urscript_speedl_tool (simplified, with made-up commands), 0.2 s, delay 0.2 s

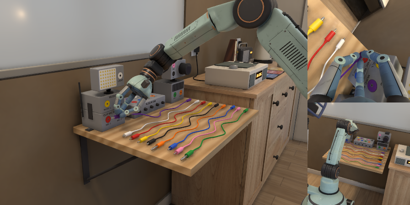R -113 279 838, -57 72 -40, -80 -37 46, 10, tips 0 -6 148, 14 8 147, -12 12 147. Base. Camera 348, 0 28 96, 100 0 0

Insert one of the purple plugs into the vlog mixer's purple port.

speedl(in_tool([-0.052, 0.007, -0.108, -0.05, -0.50, -0.90]), a=5)
rq_move(255)
set_thumb([0.000, 0.000, 0.000])
set_index([0.000, 0.000, 0.000])
set_middle([0.000, 0.000, 0.000])
set_base([0.000, 0.000, 0.00])
